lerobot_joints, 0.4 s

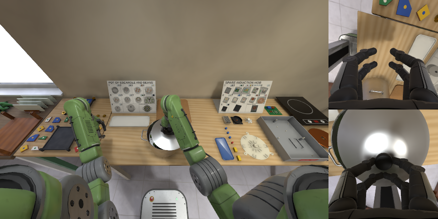R joints -24 -19 88 43 121 146 -119, 457 -30 207, -1 -1 -100, -11 -99 1, 32, tips 19 -23 146, 18 25 146, -18 5 140, -18 -5 140. L joints 29 -12 74 52 118 150 -79, 453 407 191, 0 0 -100, 98 21 0, 29, tips 19 22 146, 18 -23 146, -18 -22 146, -18 22 146. Torso joints 840. Base. Head 0 49. Camera 111 1 823, 65 0 -76, 0 -100 0
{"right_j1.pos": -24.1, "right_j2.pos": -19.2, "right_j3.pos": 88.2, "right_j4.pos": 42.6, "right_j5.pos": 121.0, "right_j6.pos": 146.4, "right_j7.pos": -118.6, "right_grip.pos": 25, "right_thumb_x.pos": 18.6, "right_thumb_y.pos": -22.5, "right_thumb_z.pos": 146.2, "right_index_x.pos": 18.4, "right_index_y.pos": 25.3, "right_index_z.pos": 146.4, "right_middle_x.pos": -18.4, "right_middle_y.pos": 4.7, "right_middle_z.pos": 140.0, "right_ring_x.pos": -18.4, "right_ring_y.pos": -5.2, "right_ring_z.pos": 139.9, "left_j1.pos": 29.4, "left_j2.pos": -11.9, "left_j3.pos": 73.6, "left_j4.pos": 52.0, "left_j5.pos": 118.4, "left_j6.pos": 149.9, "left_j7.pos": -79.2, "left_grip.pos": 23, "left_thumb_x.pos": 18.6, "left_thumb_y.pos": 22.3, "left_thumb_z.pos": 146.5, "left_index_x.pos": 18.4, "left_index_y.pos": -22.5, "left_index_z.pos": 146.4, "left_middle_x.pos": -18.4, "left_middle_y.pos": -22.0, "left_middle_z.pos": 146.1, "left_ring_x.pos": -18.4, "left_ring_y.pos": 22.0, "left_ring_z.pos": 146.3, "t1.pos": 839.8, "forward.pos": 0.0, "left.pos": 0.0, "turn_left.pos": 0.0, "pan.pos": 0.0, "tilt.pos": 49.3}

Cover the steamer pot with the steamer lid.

{"right_j1.pos": -27.7, "right_j2.pos": -13.5, "right_j3.pos": 82.8, "right_j4.pos": 41.9, "right_j5.pos": 122.3, "right_j6.pos": 144.8, "right_j7.pos": -113.7, "right_grip.pos": 14, "right_thumb_x.pos": 18.5, "right_thumb_y.pos": 10.7, "right_thumb_z.pos": 130.2, "right_index_x.pos": 18.4, "right_index_y.pos": -21.9, "right_index_z.pos": 120.3, "right_middle_x.pos": -18.4, "right_middle_y.pos": -18.3, "right_middle_z.pos": 125.0, "right_ring_x.pos": -18.4, "right_ring_y.pos": 17.4, "right_ring_z.pos": 126.8, "left_j1.pos": 29.5, "left_j2.pos": -12.0, "left_j3.pos": 73.6, "left_j4.pos": 52.1, "left_j5.pos": 118.4, "left_j6.pos": 150.0, "left_j7.pos": -79.3, "left_grip.pos": 23, "left_thumb_x.pos": 18.5, "left_thumb_y.pos": 22.4, "left_thumb_z.pos": 146.5, "left_index_x.pos": 18.4, "left_index_y.pos": -22.3, "left_index_z.pos": 146.3, "left_middle_x.pos": -18.4, "left_middle_y.pos": -21.7, "left_middle_z.pos": 146.0, "left_ring_x.pos": -18.4, "left_ring_y.pos": 21.2, "left_ring_z.pos": 146.3, "t1.pos": 839.9, "forward.pos": 0.1, "left.pos": 0.0, "turn_left.pos": 0.0, "pan.pos": -0.1, "tilt.pos": 49.3}
